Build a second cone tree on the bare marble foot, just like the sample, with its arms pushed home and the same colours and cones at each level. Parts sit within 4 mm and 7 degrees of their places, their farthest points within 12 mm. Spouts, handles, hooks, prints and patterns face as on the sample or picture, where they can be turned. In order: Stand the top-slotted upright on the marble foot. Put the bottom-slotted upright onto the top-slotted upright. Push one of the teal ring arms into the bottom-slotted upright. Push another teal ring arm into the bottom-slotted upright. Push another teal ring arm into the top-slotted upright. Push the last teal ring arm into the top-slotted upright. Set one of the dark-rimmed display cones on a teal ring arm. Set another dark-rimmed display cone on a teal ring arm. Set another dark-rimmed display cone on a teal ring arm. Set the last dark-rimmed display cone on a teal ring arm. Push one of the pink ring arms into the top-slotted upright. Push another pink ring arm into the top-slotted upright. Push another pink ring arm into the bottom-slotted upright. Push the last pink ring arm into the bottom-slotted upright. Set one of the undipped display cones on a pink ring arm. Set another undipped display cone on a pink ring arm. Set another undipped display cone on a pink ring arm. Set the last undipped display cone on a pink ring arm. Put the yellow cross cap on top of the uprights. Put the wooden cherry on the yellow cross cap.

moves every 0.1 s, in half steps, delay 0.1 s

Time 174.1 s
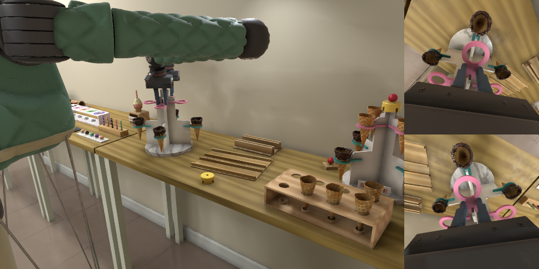C519 R452579585502599514401500514024e531508481 L456579613498599487599500487023e338491650

R499498510 L498498478
R501498510 L496500476
R501498510502500500500 L496500474
R501498510 L496502474
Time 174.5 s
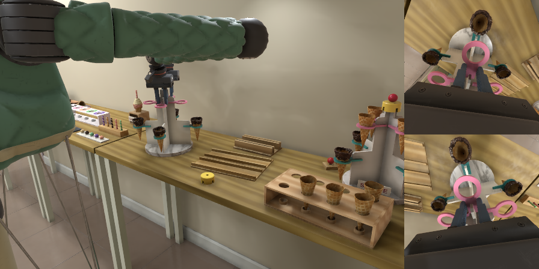C519 R452579587502599514401500515024e530507482 L456579612498599488599500486023e339491650

R501498512504500500500 L497502472
R501498514 L497502470
hold
L497498486494500501500
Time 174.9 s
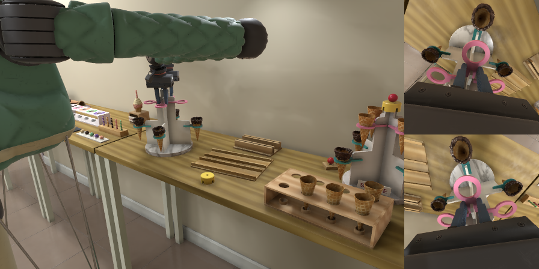C519 R452579588502599514401500515024e530507483 L456579609498599487599500486023e339491650

hold
hold
R502496504504500500500 L497498488496502500500
L497500488494502501500
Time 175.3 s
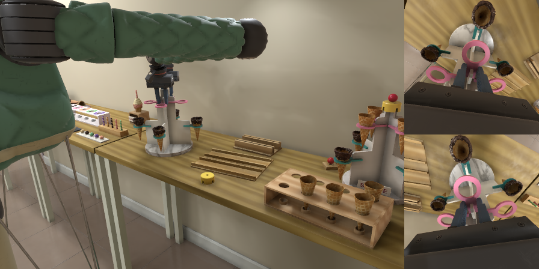C519 R452579589502599514401500515024e530508484 L456579609498599486599500486023e339492650

hold
hold
R500498500 L499500492498500502500
R500500496502500498515 L499500494500500502515
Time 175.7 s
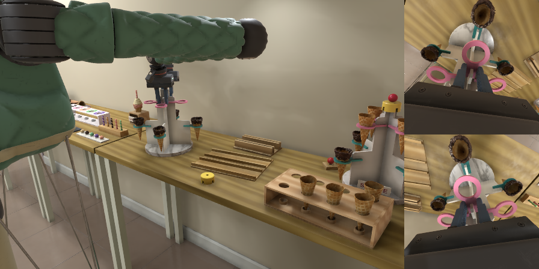C519 R453579589502599514401500515024e530508483 L456579609498599484599500485023e338492650

L500500496
R500498496
hold
R500494496 L500496496
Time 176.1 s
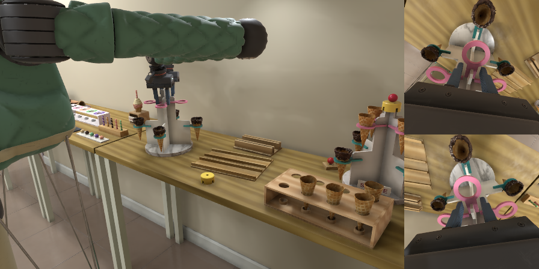C519 R453580588503599514401501515039e530508484 L456580609497599484599500485038e339492650

R500486496 L500486496
R500476496 L500474496
R500454498 L500454496
R500436496 L498436498
